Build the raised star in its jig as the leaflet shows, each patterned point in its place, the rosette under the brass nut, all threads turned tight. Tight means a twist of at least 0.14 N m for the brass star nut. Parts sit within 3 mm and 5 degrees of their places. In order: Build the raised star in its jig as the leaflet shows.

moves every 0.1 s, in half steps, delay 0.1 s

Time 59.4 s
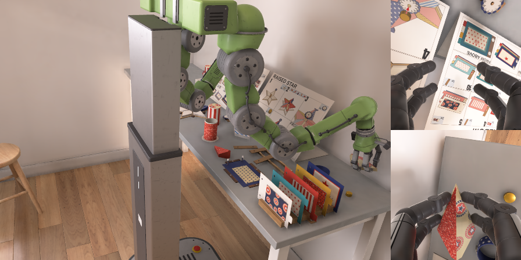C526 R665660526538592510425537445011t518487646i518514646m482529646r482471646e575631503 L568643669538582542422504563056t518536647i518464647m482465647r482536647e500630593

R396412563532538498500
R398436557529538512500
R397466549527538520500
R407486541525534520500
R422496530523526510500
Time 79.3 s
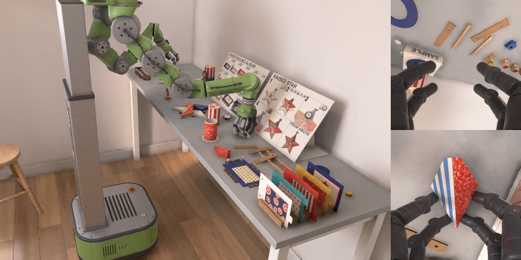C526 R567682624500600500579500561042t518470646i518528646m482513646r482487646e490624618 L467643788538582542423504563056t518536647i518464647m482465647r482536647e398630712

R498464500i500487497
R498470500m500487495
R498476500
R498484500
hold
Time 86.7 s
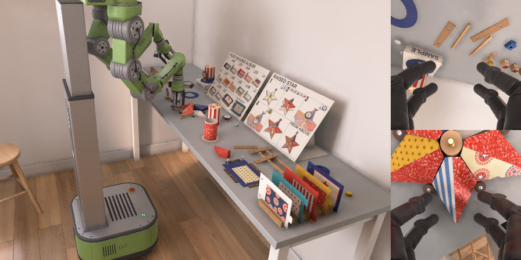C526 R483680699502600499478500402059t518462646i518537646m482535646r482465647e444637635 L467643788538582542423504563056t518536647i518464647m482465647r482536647e398630712

R511428489511502493500
R530406476525506484500
R551396458538510473500
R573400438545516464500
R588416421545520460500
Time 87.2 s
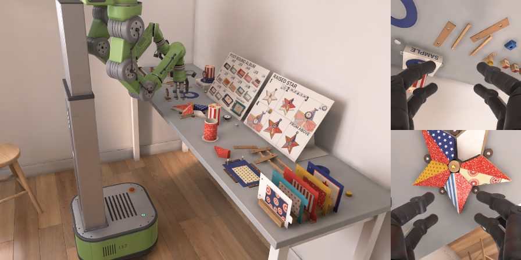C526 R491659693517596521475524406057t518463646i518536646m482535646r482464647e440638625 L467643788538582542423504563056t518536647i518464647m482465647r482536647e398630712

R591442411531522463500
R591468405514524473500
R586488399497526488500
R582496393486526503500
R576498388483524511500
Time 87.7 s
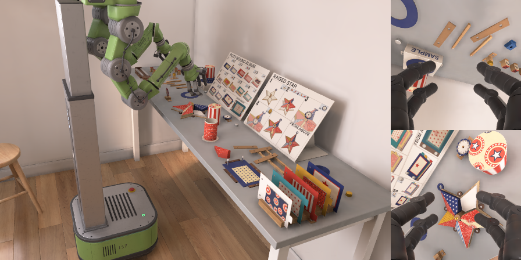C526 R514647672542585531466547418057t518463646i518536646m482535646r482464647e437641617 L467643788538582542423504563056t518536647i518464647m482465647r482536647e398630712

R567498382483524513500
R557500377487526509500
R548500372490526501500
R538500367492526497500
R529504363492524497500
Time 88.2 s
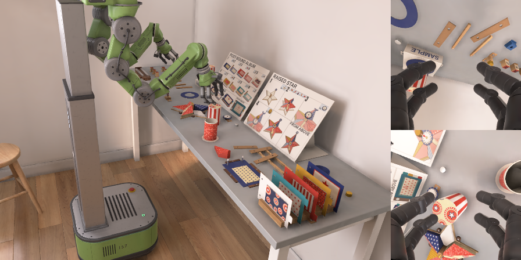C526 R532647637541591511444534424057t518463646i518536646m482535646r482464647e446636616 L467643788538582542423504563056t518536647i518464647m482465647r482536647e398630712

R519518364492524503500
R513536363491524513500
R505564363492524529500
R498588368497522542500
R493594388502520546500
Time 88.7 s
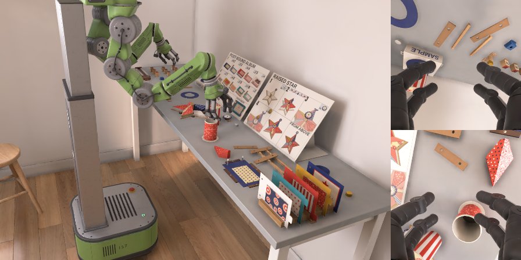C526 R535658601528596498426521436057t518463646i518536646m482535646r482464647e453635610 L467643788538582542423504563056t518536647i518464647m482465647r482536647e398630712

R489584413503516544500
R490556445504510532500
R494528472503504516500
R495510490500502506500
R496502498
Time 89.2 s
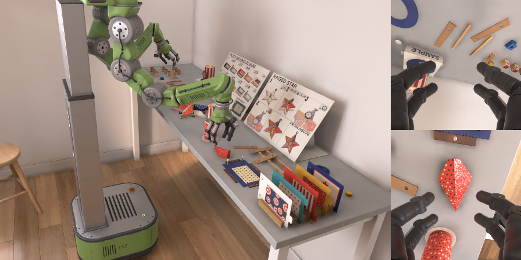C526 R534673585501600500417501444057t518463646i518536646m482535646r482464647e461631605 L467643788538582542423504563056t518536647i518464647m482465647r482536647e398630712

hold
hold
hold
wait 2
R500500500
hold
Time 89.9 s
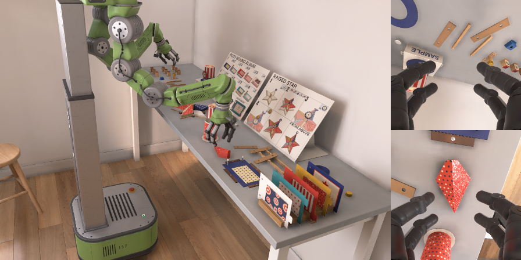C526 R533674584500600500417500444057t518463646i518536646m482535646r482464647e462631605 L467643788538582542423504563056t518536647i518464647m482465647r482536647e398630712

hold
hold
R498504500
R498510502
R500518504
R500524504
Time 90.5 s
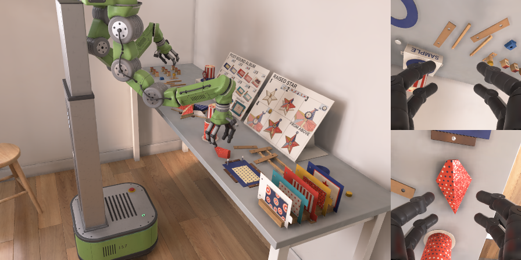C526 R534676585500600500417500444057t518463646i518536646m482535646r482464647e462632605 L467643788538582542423504563056t518536647i518464647m482465647r482536647e398630712

R500530502500500498500
R498532500
R498528500
R498520500
R498512500
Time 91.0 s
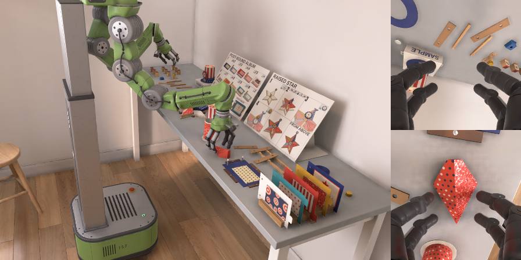C526 R534683585500600500417500444057t518463646i518536646m482535646r482464647e461635605 L467643788538582542423504563056t518536647i518464647m482465647r482536647e398630712

hold
R498500500
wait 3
Rt500504500i500495500m500495500r500505500
hold
Rt500504500r500505500
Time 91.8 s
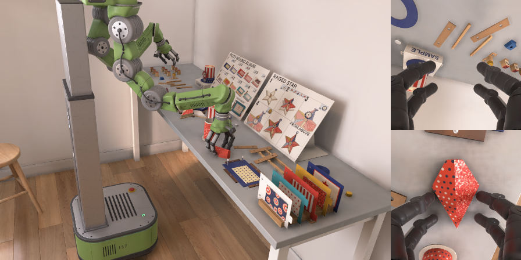C526 R534685585500600500417500444056t518464646i518535646m482535646r482465647e460635605 L467643788538582542423504563056t518536647i518464647m482465647r482536647e398630712

Rt500504500i500495500m500495500r500505500
Rt500504500i500495500m500495500r500505500
Rt500504500m500495500r500505500
Rt500499500i500501500m500495500r500505500
Rm500495500r500505500
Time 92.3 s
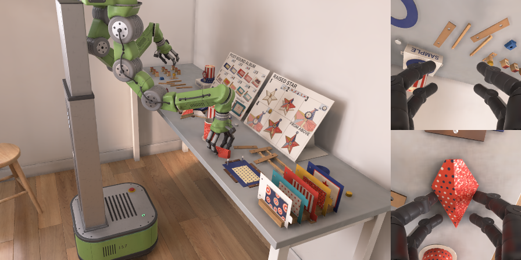C526 R534685585500600500417500444046t518469646i518531647m482527646r482473647e460635605 L467643788538582542423504563056t518536647i518464647m482465647r482536647e398630712

Rm500495500r500505500
Rm500495500r500505500
Rm500496500r500505500
Rm500496500r500505500
Rm500496500r500505500
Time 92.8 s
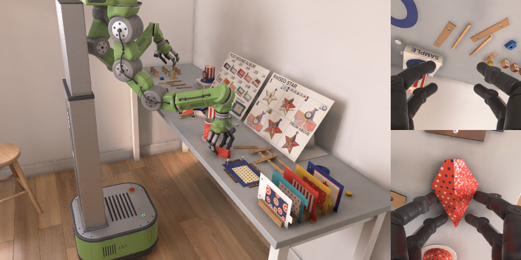C526 R534685585500600500417500444048t518468646i518532647m482520646r482480647e460635605 L467643788538582542423504563056t518536647i518464647m482465647r482536647e398630712

Rm500496500r500505500
Rm500496500r500505500
Rm500496500r500505500
Rm500495500r500502500
Rt500503500i500495499m500496498r500505498
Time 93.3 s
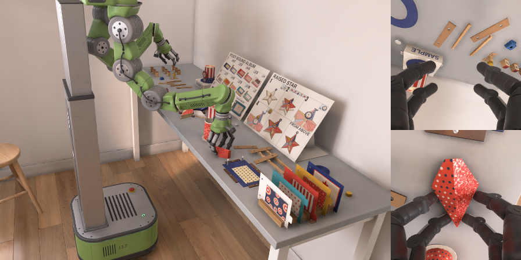C526 R534685585500600500417500444048t518468646i518532647m482515647r482486647e460635605 L467643788538582542423504563056t518536647i518464647m482465647r482536647e398630712

Rt500507499i500489498m500491496r500510496
R498500500t500509498i500486497m500488494r500513494
R498498500m500488495
R498494500r500513494
R498488500
R498482500t500507498i500488497m500488495
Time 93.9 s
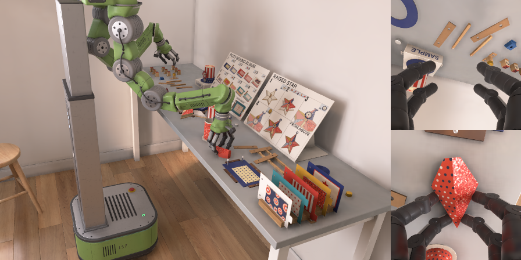C526 R534684585500600500417500444042t518470646i518529646m482514646r482488646e460635605 L467643788538582542423504563056t518536647i518464647m482465647r482536647e398630712

R498474500t500508498
R498468500m500487495r500513495
R498466500i500487497
R498470500
R498476500
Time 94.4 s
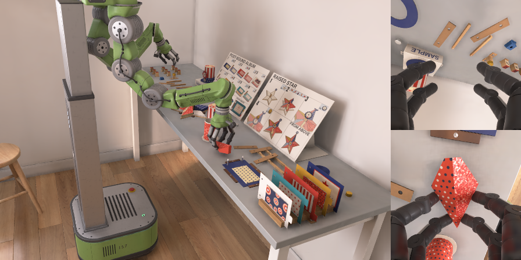C526 R534677585501600500417501444042t518471646i518528646m482514646r482488646e461633605 L467643788538582542423504563056t518536647i518464647m482465647r482536647e398630712

R498484500
R498492500
hold
hold
R498490498
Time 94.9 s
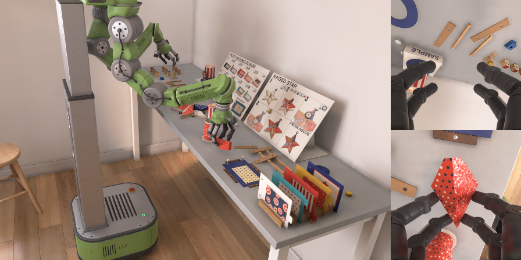C526 R534674585500600500417500444042t518471646i518528646m482514646r482488646e462632605 L467643788538582542423504563056t518536647i518464647m482465647r482536647e398630712

R498478500
R500454504498504496500
R501428514497512490500
R503408534498528476500e479484514
R506406554501548462500e464500523
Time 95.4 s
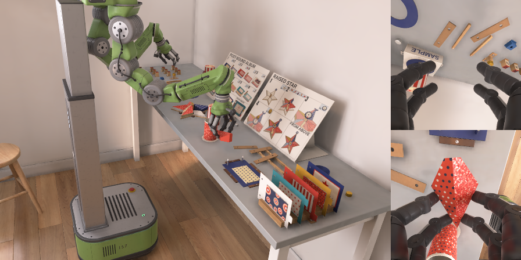C526 R535660588509600498412507453042t518471646i518528646m482514646r482488646e460628606 L467643788538582542423504563056t518536647i518464647m482465647r482536647e398630712

R508426576510566453500
R509450594522580448500
R506474606537586459500
R505492610550586472500
R499500610557586488500
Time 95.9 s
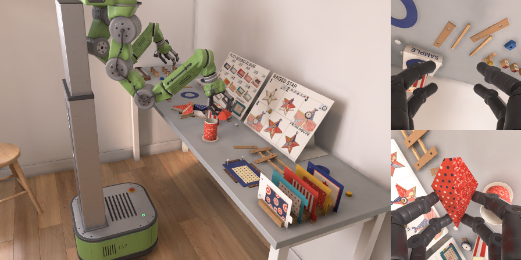C526 R538648610543590498411543517042t518471646i518528646m482514646r482488646e450637612 L467643788538582542423504563056t518536647i518464647m482465647r482536647e398630712

R494500609560586497500
R486500607561584505500
R480500608563584509500
R474500608561584513500
R468500607560584517500
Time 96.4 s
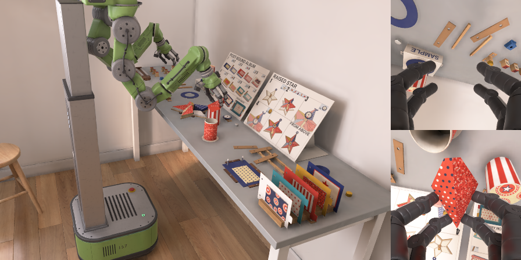C526 R534648643546588512464506593042t518471646i518528646m482514646r482488646e448642618 L467643788538582542423504563056t518536647i518464647m482465647r482536647e398630712

R464498605556584526500
R460500599551584532500
R462500583535572535500
R469500563519556535500
R476498552511546535500
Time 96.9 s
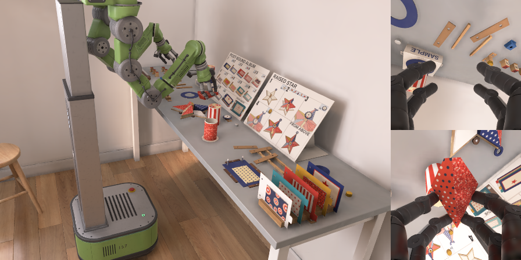C526 R525648665534592517529472591042t518471646i518528646m482514646r482488646e452641624 L467643788538582542423504563056t518536647i518464647m482465647r482536647e398631712

R476502548505544536500
R475514544495544539500
R473526540487542539500
R477546534487534533500e518446525 Le500502500
R484576521490522523500e509490515
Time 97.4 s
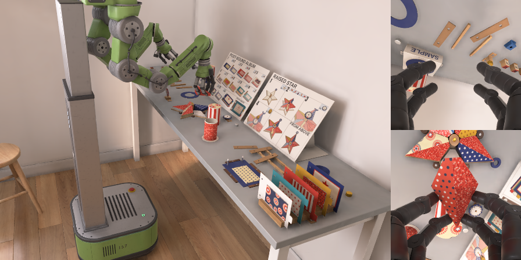C526 R518653677507600505570492571042t518471646i518528646m482514646r482488646e458625632 L466643788538582542423504563056t518536647i518464647m482465647r482536647e398631712

R493594509495512512500e500526504 Le502500502
R496594500
R498572498t500508498i500486496m500488496
R498544496
R500520496
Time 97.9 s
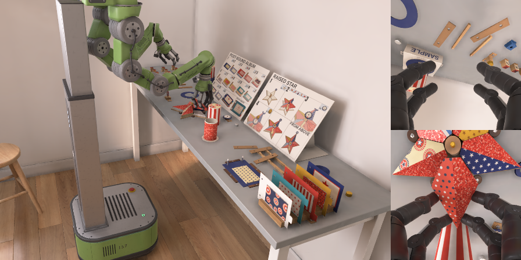C526 R516674679498600500576502565042t518470646i518528646m482514646r482488646e458629634 L467643788538582542423504563056t518536647i518464647m482465647r482536647e398631712

R500508498
R500502498
hold
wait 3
R498498496
hold
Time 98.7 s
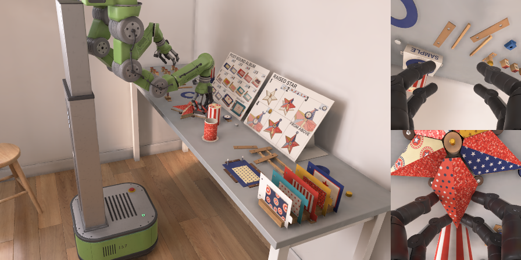C526 R516676679499600501575501566042t518470646i518528646m482513646r482488646e457631633 L467643788538582542423504563056t518536647i518464647m482465647r482536647e398631712

hold
hold
R498502500
R496508502
R496514504
R496518504
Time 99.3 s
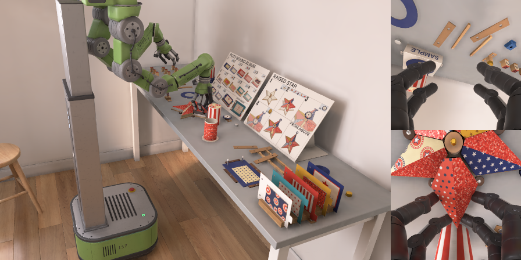C526 R516677679499600501575501566042t518470646i518528646m482513646r482488646e457632633 L467643788538582542423504563056t518536647i518464647m482465647r482536647e398631712

R496516502
R496512500500500498500
R498510500
R498510498
R500510498
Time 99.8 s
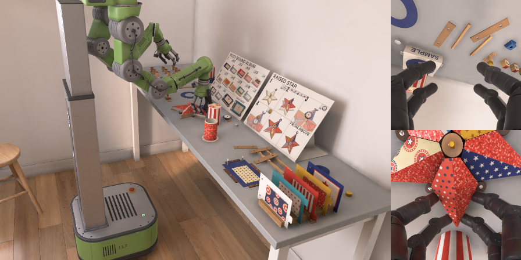C526 R516681680499600500575500566042t518470646i518528646m482513646r482488646e456633633 L467643788538582542423504563056t518536647i518464647m482465647r482536647e398631712

R498510498
R498508498
R498506498
R498504498
R498504498
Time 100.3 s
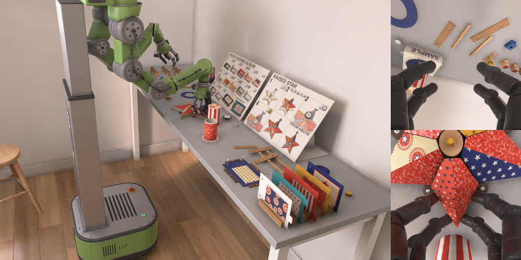C526 R516683680499600501575500566042t518470646i518528646m482513646r482487646e456634633 L467643788538582542423504563056t518536647i518464647m482465647r482536647e398631712

hold
hold
Rt500507499i500490498m500492497r500510497
R500498498t500502499i500497499m500497499r500503499
Rt500499500i500501500m500501500r500499500
Rt500499500i500501500m500501500r500499500
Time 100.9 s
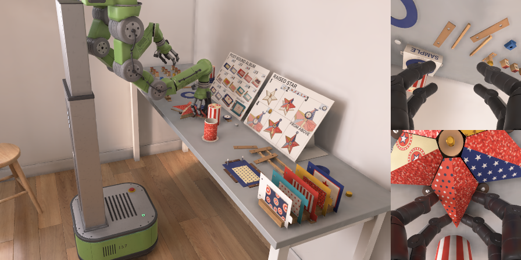C526 R516684680499600500575500566043t518470646i518529646m482514646r482487647e456634633 L467643788538582542423504563056t518536647i518464647m482465647r482536647e398631712

R498496500t500498500i500501500m500502500r500498500
Rt500498500i500502500m500502500r500498500
R500494498t500494500i500506500m500507500r500493500
R500492498t500492500i500509500m500516500r500484500
R500488498t500494500i500506500m500518500r500481500
R498486498t500498500i500502500m500514500
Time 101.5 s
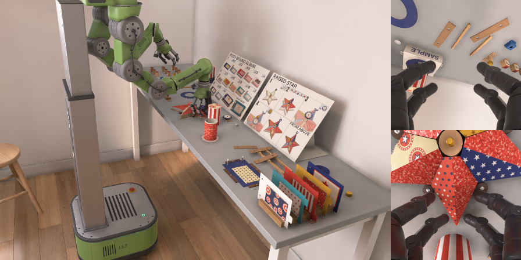C526 R516683680499600501575500566056t518463646i518535646m482522646r482479647e456634633 L467643788538582542423504563056t518536647i518464647m482465647r482536647e398631712

R498484498t500502501i500499501
R498478500t500503501
R500454498502496498500
R502428498505488492500t500502500i500499500
R506406498512472479500
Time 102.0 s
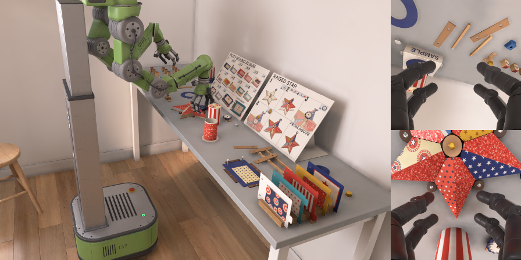C526 R516676680500600501575499567058t518463647i518537647m482535646r482465647e457632633 L467643788538582542423504563056t518536647i518464647m482465647r482536647e398631712

R508396495519452464500
R511398493518432448500
R515412493513420437500
R522438494501414436500
R524466496487414439500e457514465
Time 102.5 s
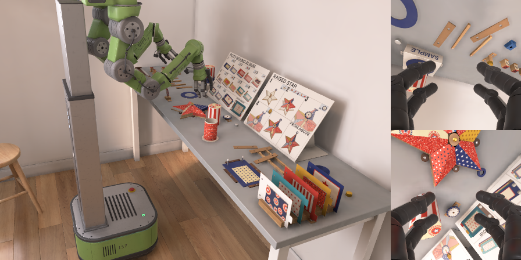C526 R519651680530593523529469590056t518464647i518536647m482536646r482464647e448633626 L466643788538582542423504563056t518536647i518464647m482465647r482536647e398631712

R526486496474416448500
R526494496463418457500
R524500496457420463500
R524500496453420466500
R524500494453420466500
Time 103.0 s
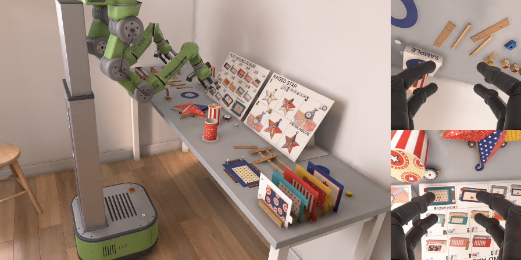C526 R527646679547582533446497584056t518464647i518536647m482536646r482464647e443634621 L467643788538582542423504563056t518536647i518464647m482465647r482536647e398630712

R524498494453420466500
R524498494451422466500
R526498494451422466500
R526498494451422466500
R526500494451422468500
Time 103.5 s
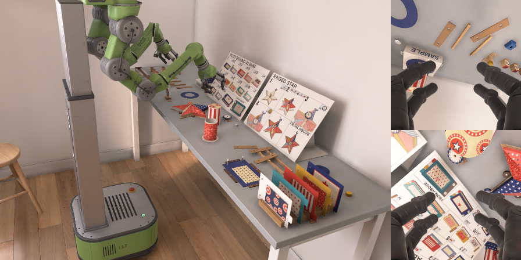C526 R534646678549582531413545519056t518464647i518536647m482536646r482464647e446631622 L467643788538582542423504563056t518536647i518464647m482465647r482536647e398630712

R523498492449422468500
R523498492449422468500
R525498492450420470500
R525500492448420474500
R525498492445420486500
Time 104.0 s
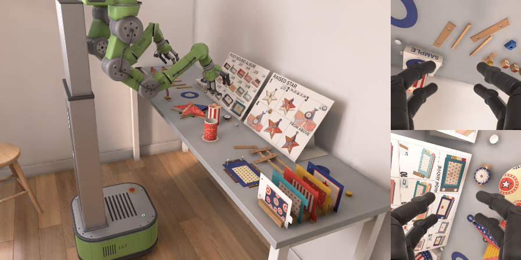C526 R542646677550582529451554431056t518464647i518536647m482536646r482464647e451628624 L467643788538582542423504563056t518536647i518464647m482465647r482536647e398630712

R527500492440418501500
R530512494439414521500
R530532496441414537500
R526560496453424542500
R518586495467440541500
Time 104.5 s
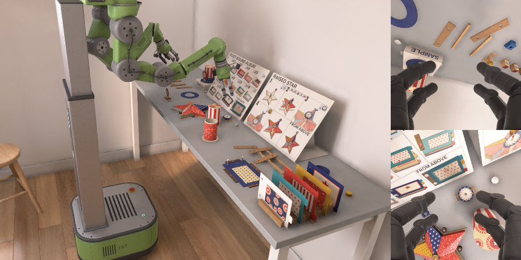C526 R548650675524596513511511401056t518464647i518536647m482536646r482464647e468614633 L467643788538582542423504563056t518536647i518464647m482465647r482536647e398630712

R508592493480462528500
R502582496491480515500
R496558496
R496530498500498498500
R496512498
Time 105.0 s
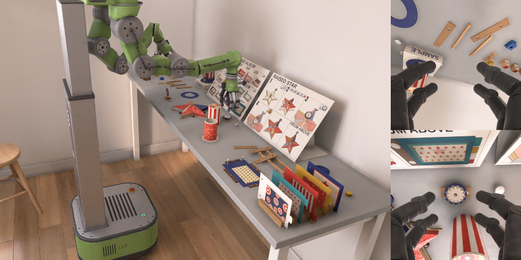C526 R550671674499600500541500409056t518464647i518536647m482536646r482464647e482609639 L467643788538582542423504563056t518536647i518464647m482465647r482536647e398630712

hold
hold
hold
hold
R498504498
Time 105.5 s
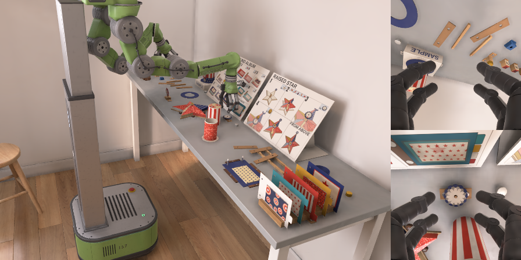C526 R550672674500600500541500409056t518464647i518536647m482536646r482464647e481610639 L467643788538582542423504563056t518536647i518464647m482465647r482536647e398630712

R498510498
R498520498
R498526498
R496534498
R498534498502502500500
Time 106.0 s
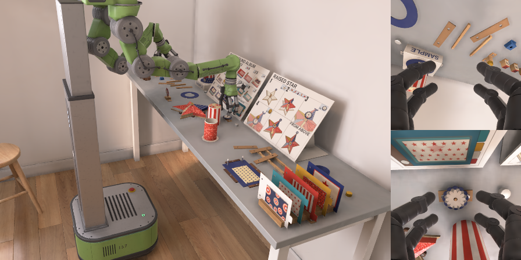C526 R550676674500600500541500409056t518464647i518536647m482536646r482464647e481611639 L467643788538582542423504563056t518536647i518464647m482465647r482536647e398630712

R498530498
R498522498500500500500
R498512498
hold
R498500500
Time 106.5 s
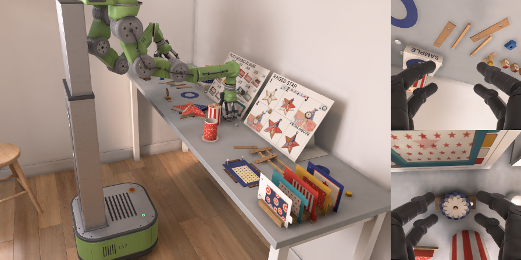C526 R550684674500600500541500409056t518464647i518536647m482536646r482464647e482613639 L467643788538582542423504563056t518536647i518464647m482465647r482536647e398630712

hold
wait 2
Rt500505500i500495500m500495500r500505500
hold
Rt500505500i500495500r500505500
Rt500505500i500495500m500495500r500505500
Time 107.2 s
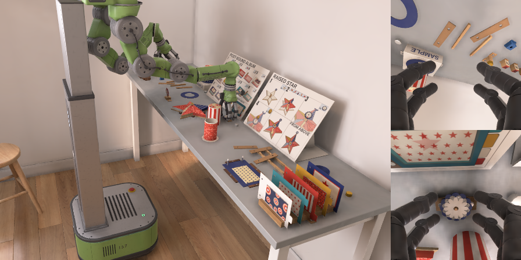C526 R550684674500600500541500409047t518469647i518532647m482531646r482469647e481614639 L467643788538582542423504563056t518536647i518464647m482465647r482536647e398630712

Rt500505500i500495500m500495500r500505500
Rt500505500i500495500m500495500r500505500
Rt500505500i500495500m500495500r500505500
Rt500505500i500495500m500495500r500505500
Rt500505500i500495500m500495500r500505500
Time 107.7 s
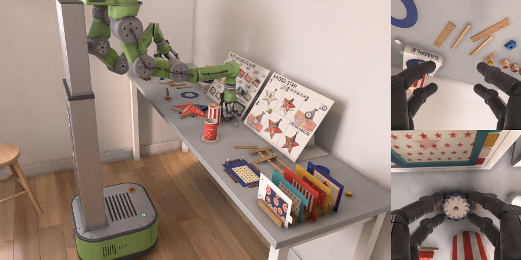C526 R550684674500600500541500409034t518476647i518525647m482525646r482475647e481614639 L467643788538582542423504563056t518536647i518464647m482465647r482536647e398630712

Rt500503500i500494500m500495500r500505500
Ri500498499m500499499r500502499
Rt500505498i500493498m500494498r500507498
Rt500509497i500488496m500489496r500512496
Rt500510496i500486495m500486496r500514495
R498498498
R498496498i500488496m500489497r500511496
R498494498t500503499i500493498m500493498r500508498
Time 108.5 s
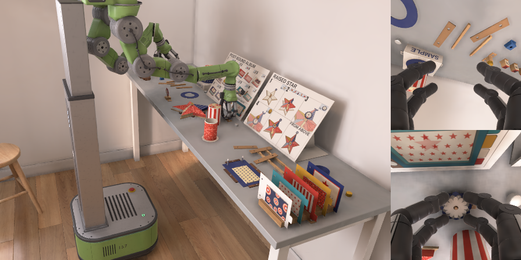C526 R550683674500600500541500409018t519484644i518518645m482518645r482482645e481613639 L466643788538582542423504563056t518536647i518464647m482465647r482536647e398630712

R500484498t500504500i500491498m500491498r500510498
R500474498t500502500i500494499m500494499r500507499
R498468498r500507498
R498466498
R498468498
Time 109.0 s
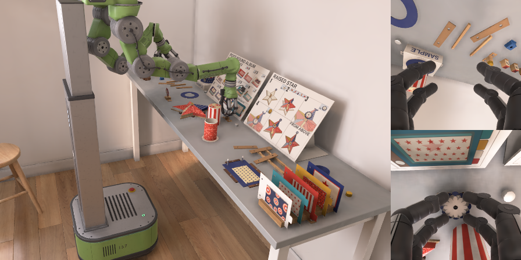C526 R550678674500600500541500409018t519484645i518517645m482518646r482481646e481612639 L467643788538582542423504563056t518536647i518464647m482465647r482536647e398630712

R498476498
R500484500
hold
R498496498
hold
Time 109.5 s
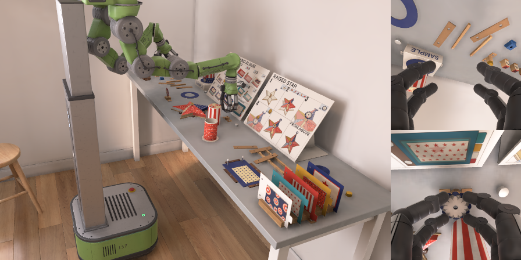C526 R550673674500600500541500409018t519484645i518517646m482518646r482482646e481610639 L467643788538582542423504563056t518536647i518464647m482465647r482536647e398630712

R498498498
hold
R500494498
R498486498
R496468500502500496500
R490444503505500490500
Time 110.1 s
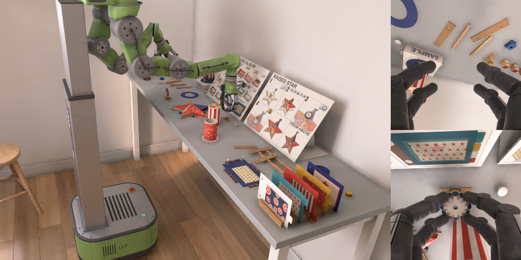C526 R550672674500600500541500409018t519484645i518517646m482518646r482482646e481610639 L467643788538582542423504563056t518536647i518464647m482465647r482536647e398630712

R477434510512500479500
R457444519521500464500t500504499i500493498m500493498r500509497
R440458527529498456500t500505498i500492497m500492497r500510496
R414474535531498459500i500490497m500491497r500511496
R395488544530496468500
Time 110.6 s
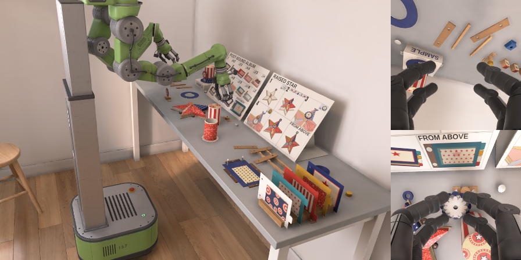C526 R543658678524596514541503409018t519484645i518517646m482518646r482481646e463618632 L467643788538582542423504563056t518536647i518464647m482465647r482536647e398630712

R383498545523496484500t499505498
R383502541512496503500
R386508535496494522500
R392518528479494536500
R409534521465496543500
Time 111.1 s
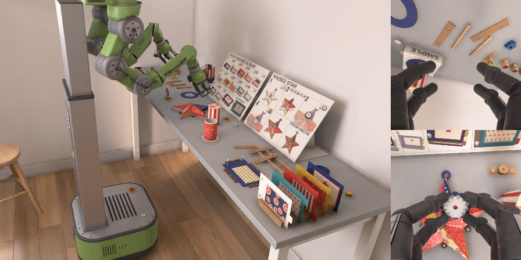C526 R511658690528592527545512411018t519484645i518517645m482518646r482481646e441624624 L467643788538582542423504563056t518536647i518464647m482465647r482536647e398630712

R431544515459498545500
R457538509467500535500e536460551 Le500502500
R478522504479500520500
R490510499491500509500
hold
